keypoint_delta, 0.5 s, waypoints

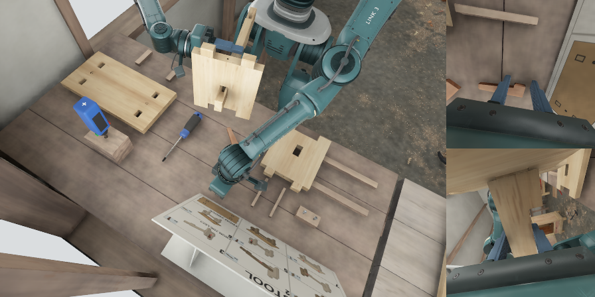R 66 501 526, 96 1 -28, -1 100 1, 44. L 45 737 251, -6 100 5, -59 1 -81, 40. Base. Camera 750, 5 89 45, 100 -6 0

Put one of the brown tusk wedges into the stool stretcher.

R500499500500510501500490500 L500500500524500532477500467 B500500500
